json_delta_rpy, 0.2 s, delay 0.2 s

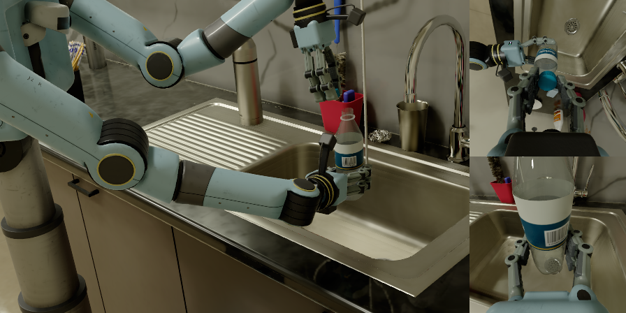R 650 70 101, 50 84 -21, 86 -51 0, 49. L 616 88 266, 19 -19 -96, 54 84 -6, 29. Camera 542 -1125 698, -10 91 -41, 99 5 -11

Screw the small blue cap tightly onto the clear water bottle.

{"right": {"grip": 0.43}, "left": {"position": {"x": 0.9, "y": -0.9, "z": 0.4}, "rotation": {"roll": 3.2, "pitch": 2.2, "yaw": 0.6}, "grip": 0.17}}
